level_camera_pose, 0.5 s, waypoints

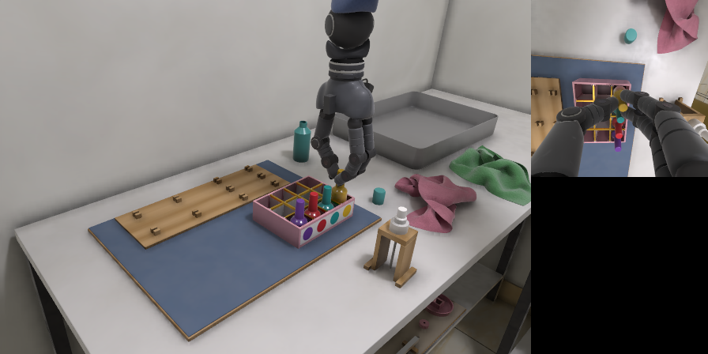R 151 377 727, 4 100 -7, 68 -7 -73, 2, tips 0 -12 177, 15 10 178, -15 13 179. Camera 486, 1 48 88, 100 -3 0
R538594432504600493568493427002t500500500i500500500m500500500

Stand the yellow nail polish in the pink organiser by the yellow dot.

R538597432505600494568493427000t500504498i500497499m500494498
